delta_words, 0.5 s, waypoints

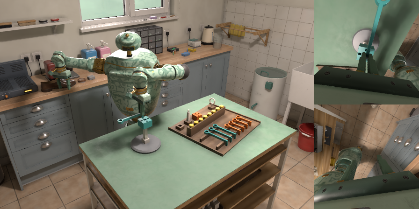R -638 718 1631, 1 100 2, -95 0 30, 60. L -90 685 1210, 0 100 0, -60 0 80, 7. Base. Camera 904, 0 47 88, 100 1 0

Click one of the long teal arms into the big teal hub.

R right 0 L down 4 tipaway 0 close 7 B500500500
